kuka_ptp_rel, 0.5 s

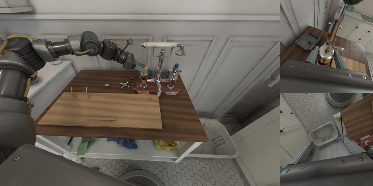R joints -27 146 43 97 -83 48 134, 472 -360 271, 0 0 -100, 0 100 0, 110. L joints 106 47 -101 101 -29 18 -88, 622 141 167, 33 -78 -53, -92 -39 0, 49. Torso joints 579. Base. Head 16 44. Camera 129 23 458, 69 20 -70, 27 -96 0

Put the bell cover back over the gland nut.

R: PTP_REL {A1 0.05, A2 -0.05, A3 0.02, A4 0.08, A5 0.00, A6 -0.01, A7 0.04}
L: PTP_REL {A1 -1.19, A2 0.08, A3 -0.21, A4 0.18, A5 0.68, A6 -0.71, A7 -0.79}
L: GRIP(34.7)
